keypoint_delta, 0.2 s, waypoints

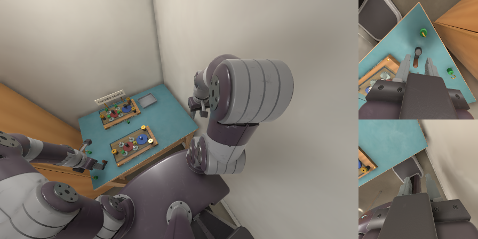R 93 516 348, 1 100 0, 97 -1 25, 36. L -458 694 130, 1 100 1, -96 0 27, 38. Base. Camera 764, 0 85 53, 100 0 0

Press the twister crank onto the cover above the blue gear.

R501500501 L499503499498500499498500498 B500500500
